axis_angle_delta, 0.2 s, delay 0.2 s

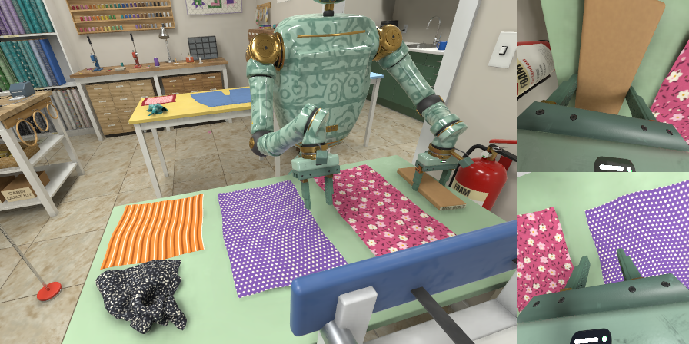R 513 -227 921, 34 -1 -94, -1 -100 0, 50. L 426 240 816, 0 0 -100, -16 -99 -1, 84. Base. Camera 995 -493 1338, -84 19 -51, 25 97 -5

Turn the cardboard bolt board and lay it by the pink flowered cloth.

right position: 0.0 0.0 0.0
left position: 0.3 -0.7 3.5; rotation: -0.01 0.00 -1.00 6.2; gripper: 8.2
base: 0.0 0.0 0.0
